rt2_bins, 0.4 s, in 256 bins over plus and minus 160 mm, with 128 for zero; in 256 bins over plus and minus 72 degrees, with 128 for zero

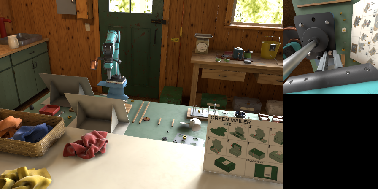R 604 142 283, 0 0 -100, 99 14 0, 17. Base. Camera 2323 780 967, -89 -20 -41, -22 97 2

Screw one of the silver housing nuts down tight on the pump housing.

0 130 130 129 128 127 213 215 128 128 128
